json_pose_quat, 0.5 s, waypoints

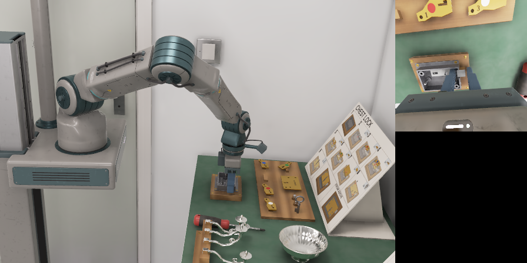R 518 -26 42, 0 0 -100, -11 -99 0, 25. Base. Camera 328 -1328 779, 6 92 -39, 100 -4 4
{"arm": {"position": [0.518, -0.026, 0.042], "rotation": [0.002, -0.999, 0.054, -0.002], "gripper": 0.025}, "base": [0.000, 0.000, 0.000]}

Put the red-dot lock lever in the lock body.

{"arm": {"position": [0.553, -0.018, 0.083], "rotation": [-0.002, -0.995, 0.054, -0.089], "gripper": 0.047}}
